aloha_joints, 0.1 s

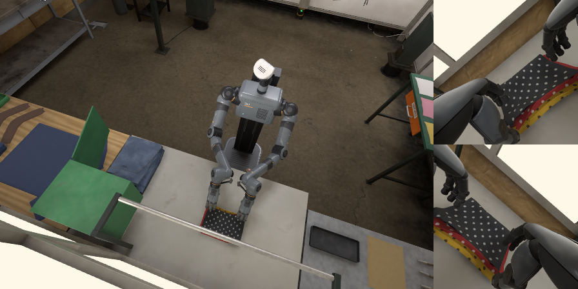R joints 51 12 -26 64 12 -67 32, 764 -89 917, 9 0 -100, 100 4 9, 59, tips 17 9 124, 27 84 125, 6 85 125, -16 84 121. L joints 51 13 -28 64 14 -66 33, 765 90 914, 8 -1 -100, -100 4 -8, 59, tips 17 -9 123, 27 -84 125, 6 -85 125, -16 -85 121. Torso joints 642. Base. Camera 1150 -19 2290, -50 -12 -86, -30 95 5
[0.891, 0.226, -0.487, 1.115, 0.241, -1.156, 0.580, 0.62, 0.017, -0.009, 0.123, 0.027, -0.084, 0.125, 0.006, -0.085, 0.125, -0.016, -0.085, 0.121, 0.883, 0.204, -0.456, 1.119, 0.208, -1.165, 0.564, 0.61, 0.017, 0.009, 0.124, 0.027, 0.084, 0.125, 0.006, 0.085, 0.125, -0.016, 0.084, 0.121, 0.642, 0.000, 0.000, 0.000]

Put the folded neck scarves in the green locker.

[0.894, 0.211, -0.498, 1.060, 0.239, -1.125, 0.589, 0.62, 0.017, -0.009, 0.123, 0.027, -0.084, 0.125, 0.006, -0.085, 0.125, -0.016, -0.085, 0.121, 0.896, 0.225, -0.517, 1.073, 0.249, -1.128, 0.605, 0.61, 0.017, 0.009, 0.124, 0.027, 0.084, 0.125, 0.006, 0.085, 0.125, -0.016, 0.085, 0.121, 0.642, 0.000, 0.000, 0.000]
